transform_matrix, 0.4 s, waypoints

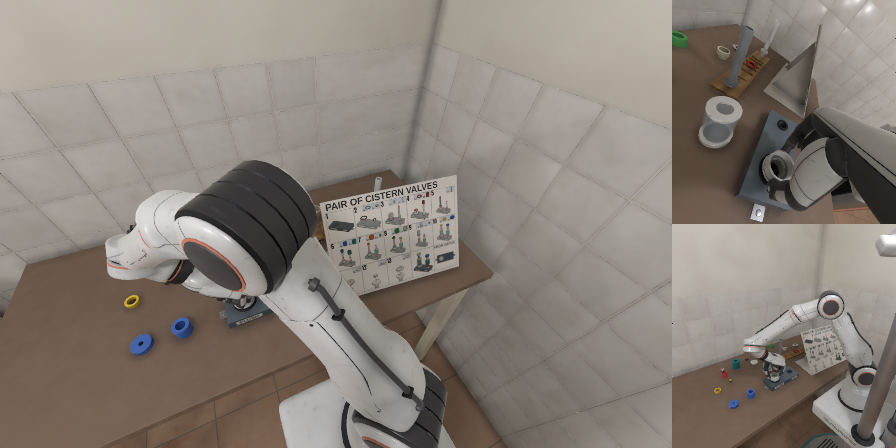R 472 211 67, 2 -2 -100, -15 -99 2, 31, tips 22 31 176, 21 102 178, 9 64 89, -14 61 79, -31 59 72. Base. Camera 15 126 737, 64 -28 -71, -40 -92 0
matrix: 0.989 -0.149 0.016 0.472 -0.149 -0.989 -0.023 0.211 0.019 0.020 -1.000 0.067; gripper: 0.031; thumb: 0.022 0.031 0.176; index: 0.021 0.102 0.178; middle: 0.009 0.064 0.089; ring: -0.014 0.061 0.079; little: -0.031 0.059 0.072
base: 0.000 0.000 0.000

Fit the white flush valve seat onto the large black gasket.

matrix: 0.567 -0.823 -0.008 0.471 -0.823 -0.567 -0.014 0.212 0.007 0.015 -1.000 0.065; gripper: 0.016; thumb: 0.022 0.038 0.175; index: 0.022 0.094 0.177; middle: 0.009 0.063 0.089; little: -0.030 0.059 0.073
